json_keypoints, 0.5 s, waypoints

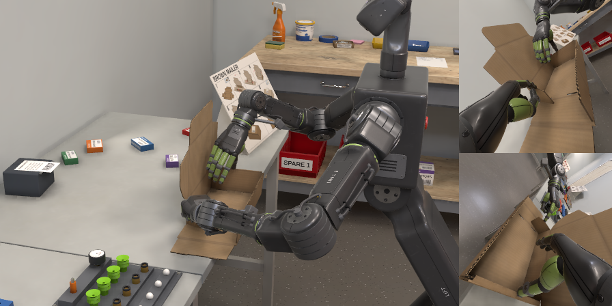R 464 -70 942, 29 -1 -96, 5 100 0, 96, tips 20 -8 123, 21 106 124, 4 106 125, -13 107 122, -28 103 103. L 460 183 894, 26 -41 -87, -46 75 -49, 0, tips 33 -78 94, 30 -109 121, 5 -40 64, -10 -38 59, -22 -37 54. Base. Camera -29 1659 1704, 25 -90 -36, -96 -28 1
{"right": {"points": [429.4, -68.5, 1057.0, 461.1, -128.0, 942.0, 467.2, -12.1, 942.3], "thumb": [20.0, -8.1, 123.2], "index": [21.1, 105.8, 124.2], "middle": [3.9, 106.0, 125.3], "ring": [-12.8, 106.7, 121.6], "little": [-27.5, 103.3, 102.8]}, "left": {"points": [428.8, 232.8, 999.0, 455.5, 190.9, 889.4, 464.6, 176.0, 899.1], "thumb": [32.8, -77.9, 94.4], "index": [30.2, -109.3, 121.5], "middle": [5.3, -40.2, 64.1], "ring": [-9.9, -37.6, 58.6], "little": [-21.9, -37.3, 54.2]}, "base": [0.0, 0.0, 0.000]}

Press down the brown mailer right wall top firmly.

{"right": {"points": [456.8, -101.6, 1076.3, 460.4, -155.5, 954.4, 460.6, -39.6, 958.4], "thumb": [15.6, -12.0, 123.5], "index": [21.0, 105.4, 124.6], "middle": [4.0, 105.8, 125.4], "little": [-27.8, 104.6, 101.8]}, "left": {"points": [428.5, 232.0, 990.5, 453.5, 193.6, 879.1, 462.7, 178.4, 888.2], "thumb": [32.8, -78.0, 94.5], "index": [26.9, -88.0, 125.5], "ring": [-9.9, -37.9, 58.9], "little": [-21.5, -37.4, 54.3]}}
